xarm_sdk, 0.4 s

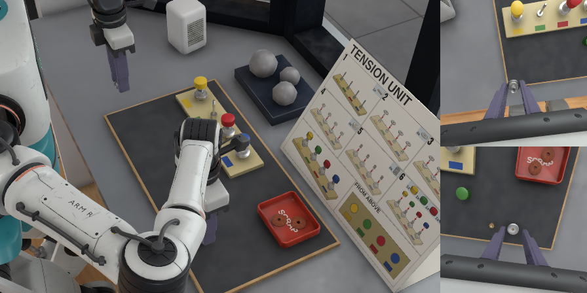R 370 -236 55, 0 1 -100, 14 -99 -1, 42. L 305 161 124, 0 0 -100, 14 -99 0, 31. Base. Camera 164 -927 1066, 22 64 -73, 95 -32 1
right.set_servo_cartesian([370.4, -235.9, 55.5, -179.6, -0.1, 8.2])
right.set_gripper_position(280)
left.set_servo_cartesian([304.9, 160.5, 124.0, -180.0, -0.2, 8.3])
left.set_gripper_position(206)
base.move(0.0, 0.0, 0.0)

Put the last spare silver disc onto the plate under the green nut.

right.set_servo_cartesian([369.2, -235.5, 54.2, -179.5, 0.2, 8.2])
left.set_servo_cartesian([304.8, 160.5, 124.2, -180.0, -0.2, 8.2])
left.set_gripper_position(186)
